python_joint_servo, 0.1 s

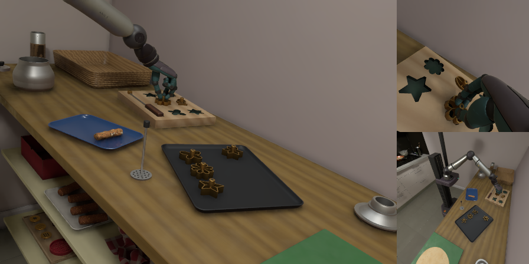R joints -30 60 -36 70 31 19 5, 756 89 59, 8 -3 -100, 98 -19 8, 4, tips 15 37 124, 24 54 125, 6 58 125, -10 43 56, -22 42 51. Torso joints 700. Base. Camera -30 -936 412, 65 68 -34, 75 -64 15
arm.servo_j([-0.519, 1.046, -0.623, 1.226, 0.536, 0.330, 0.090])
arm.gripper.move(0.004)
arm.move_thumb(0.015, 0.037, 0.124)
arm.move_index(0.024, 0.054, 0.125)
arm.move_middle(0.006, 0.058, 0.125)
arm.move_ring(-0.010, 0.043, 0.056)
arm.move_little(-0.022, 0.042, 0.051)
torso.move(0.700)
base.move(0.000, 0.000, 0.000)

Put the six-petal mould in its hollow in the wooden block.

arm.servo_j([-0.516, 1.055, -0.617, 1.228, 0.538, 0.319, 0.089])
arm.gripper.move(0.000)
arm.move_thumb(0.016, 0.048, 0.121)
arm.move_index(0.023, 0.049, 0.123)
arm.move_middle(0.006, 0.051, 0.122)
arm.move_ring(-0.010, 0.042, 0.056)
arm.move_little(-0.021, 0.042, 0.051)
